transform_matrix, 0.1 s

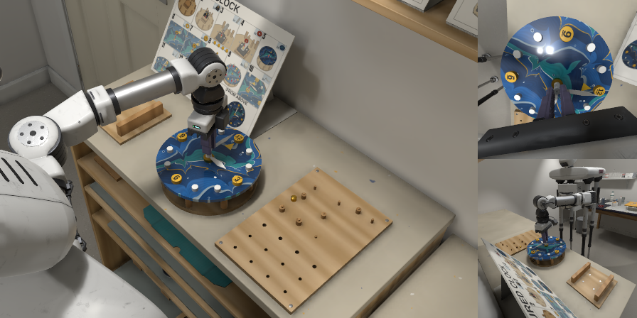R 768 158 98, 0 0 -100, 98 20 0, 12. Base. Camera 23 -420 1020, 58 39 -72, 57 -82 2
matrix: -0.196 0.981 -0.002 0.768 0.981 0.196 0.001 0.158 0.001 -0.001 -1.000 0.098; gripper: 0.012
base: 0.000 0.000 0.000

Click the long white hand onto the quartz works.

matrix: -0.196 0.981 -0.001 0.768 0.981 0.196 0.000 0.158 0.000 -0.001 -1.000 0.096; gripper: 0.000
